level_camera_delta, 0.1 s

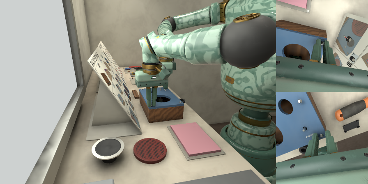R 128 263 745, 1 100 0, 3 0 100, 18. L 44 263 549, -1 100 0, -98 -1 -19, 7. Base. Camera 1145, -1 37 93, 100 3 0

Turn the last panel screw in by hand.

R500500500500500500482 L499500499500500500493 B500500500
